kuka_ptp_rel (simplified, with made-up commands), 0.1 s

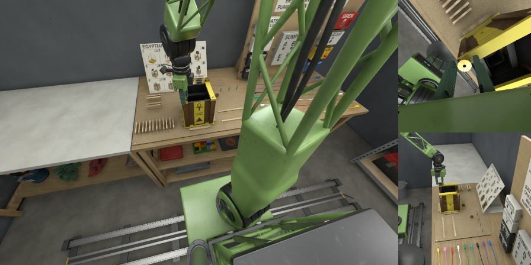R joints -16 6 133 0 42 -53, 496 122 194, 0 0 -100, 93 -36 0, 35. Torso joints 546. Camera 11 176 599, 57 -15 -81, -25 -97 0

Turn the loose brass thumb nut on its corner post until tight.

PTP_REL {A1 0.07, A2 0.06, A3 0.08, A4 0.05, A5 -0.14, A6 -8.89}
